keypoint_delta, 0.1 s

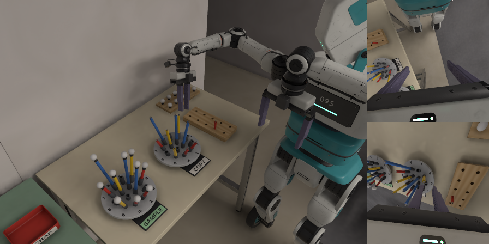R -1 819 1056, 1 91 -41, 64 31 70, 30. L 305 632 682, 0 100 0, 66 0 -75, 128. Base. Camera 988, 0 65 76, 100 0 0

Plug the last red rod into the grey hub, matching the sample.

R537512498523507510523498513 L500500500 B500500500
